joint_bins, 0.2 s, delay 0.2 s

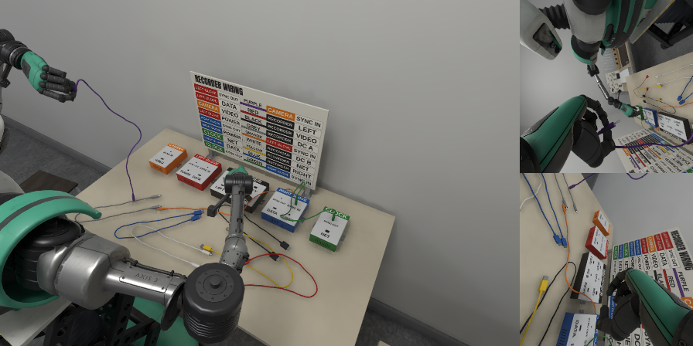R joints 65 79 -76 110 85 -34 -47, 506 -298 184, 43 -19 -88, 40 91 0, 10, tips 17 29 107, 18 65 108, 7 44 74, -10 40 66, -22 40 59. L joints 51 48 -4 124 116 -87 -82, 363 128 503, 63 -54 -56, 65 76 1, 0, tips 19 -36 106, 21 -54 108, 7 -45 63, -10 -43 56, -22 -42 51. Torso joints 319. Base. Camera -30 -670 917, 61 36 -70, 49 -87 -1

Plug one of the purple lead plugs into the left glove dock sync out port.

128 128 128 129 128 128 128 27 128 128 128 128 128 128 128 128 128 128 128 128 128 128 128 113 119 116 119 106 140 107 0 128 128 128 128 128 128 128 128 128 128 128 128 128 128 128 128 128 128 128
